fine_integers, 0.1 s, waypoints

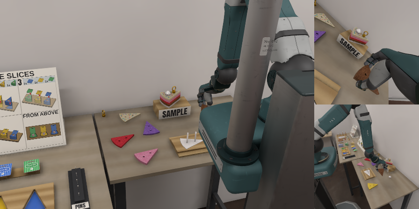R 514 41 98, 1 -2 -100, 100 9 1, 54, tips 15 12 124, 22 80 125, 4 82 125. Base. Camera -562 445 785, 84 -16 -51, -17 -98 2
51404,4125,9758,21095,23026,-160,5423,1468,1182,12403,2165,7981,12500,358,8229,12525,0,0,0

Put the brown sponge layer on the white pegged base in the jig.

46077,8912,9762,19414,24439,-176,4051,1531,2047,12347,2111,7596,12468,385,7674,12456,-3,0,4
